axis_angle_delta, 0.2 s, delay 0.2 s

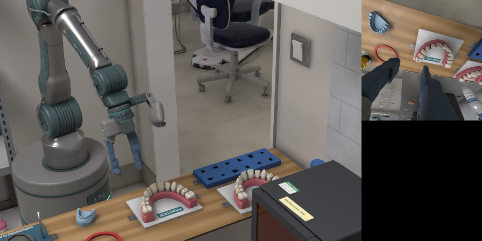R 469 -227 148, 35 -17 -92, 64 76 10, 50. Camera 1175 -1347 958, -40 80 -46, 90 43 -4

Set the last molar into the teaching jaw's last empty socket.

done
